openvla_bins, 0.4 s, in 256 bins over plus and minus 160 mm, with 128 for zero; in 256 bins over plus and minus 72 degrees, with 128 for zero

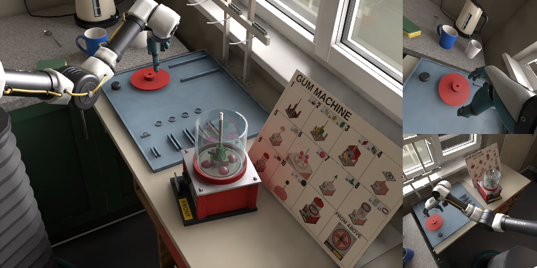R -150 -240 1557, -7 73 68, -19 -68 71, 82, tips 15 -3 124, 23 92 125, 6 96 125, -10 40 66, -21 39 60. Base. Camera 969, 0 -75 -66

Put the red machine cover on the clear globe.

112 141 169 124 127 118 152 128 138 128 128 122 128 128 121 128 128 128 128 128 128 128 128 128 128
